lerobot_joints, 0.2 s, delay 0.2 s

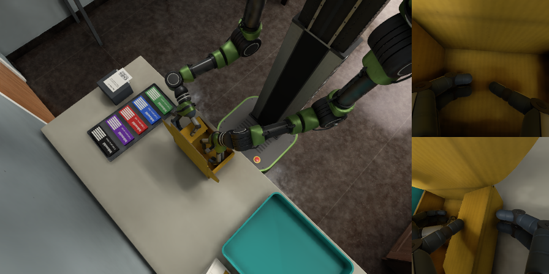R joints 18 -6 88 75 -92 42, 494 -148 855, 54 50 -68, 29 -87 -41, 51, tips 0 -35 131, 12 33 132, -12 33 132. L joints -27 -5 92 33 -50 91, 488 -12 809, 48 -2 -88, -5 -100 -1, 26, tips 0 22 130, 12 -21 130, -12 -20 130. Torso joints 695. Base. Camera 712 186 1943, -24 -23 -94, -72 69 2
{"right_j1.pos": 17.7, "right_j2.pos": -6.2, "right_j3.pos": 88.5, "right_j4.pos": 74.9, "right_j5.pos": -91.9, "right_j6.pos": 42.3, "right_grip.pos": 40, "right_thumb_x.pos": 0.0, "right_thumb_y.pos": -34.9, "right_thumb_z.pos": 131.0, "right_index_x.pos": 11.5, "right_index_y.pos": 33.1, "right_index_z.pos": 131.9, "right_middle_x.pos": -11.5, "right_middle_y.pos": 32.8, "right_middle_z.pos": 131.9, "left_j1.pos": -27.5, "left_j2.pos": -5.2, "left_j3.pos": 92.1, "left_j4.pos": 33.5, "left_j5.pos": -50.5, "left_j6.pos": 90.9, "left_grip.pos": 20, "left_thumb_x.pos": 0.0, "left_thumb_y.pos": 22.2, "left_thumb_z.pos": 129.9, "left_index_x.pos": 11.5, "left_index_y.pos": -21.0, "left_index_z.pos": 130.4, "left_middle_x.pos": -11.5, "left_middle_y.pos": -20.2, "left_middle_z.pos": 129.5, "t1.pos": 694.7, "forward.pos": 0.0, "left.pos": 0.0, "turn_left.pos": 0.0}

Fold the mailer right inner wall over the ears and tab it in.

{"right_j1.pos": 17.8, "right_j2.pos": -6.1, "right_j3.pos": 87.0, "right_j4.pos": 75.3, "right_j5.pos": -90.9, "right_j6.pos": 38.2, "right_grip.pos": 36, "right_thumb_x.pos": 0.0, "right_thumb_y.pos": -34.4, "right_thumb_z.pos": 131.5, "right_index_x.pos": 11.5, "right_index_y.pos": 28.6, "right_index_z.pos": 130.9, "right_middle_x.pos": -11.5, "right_middle_y.pos": 27.8, "right_middle_z.pos": 130.9, "left_j1.pos": -27.3, "left_j2.pos": -5.1, "left_j3.pos": 89.8, "left_j4.pos": 35.4, "left_j5.pos": -48.5, "left_j6.pos": 88.7, "left_grip.pos": 24, "left_thumb_x.pos": 0.0, "left_thumb_y.pos": 22.1, "left_thumb_z.pos": 129.9, "left_index_x.pos": 11.5, "left_index_y.pos": -20.9, "left_index_z.pos": 130.7, "left_middle_x.pos": -11.5, "left_middle_y.pos": -30.2, "left_middle_z.pos": 139.5, "t1.pos": 693.6, "forward.pos": 0.0, "left.pos": 0.0, "turn_left.pos": 0.0}
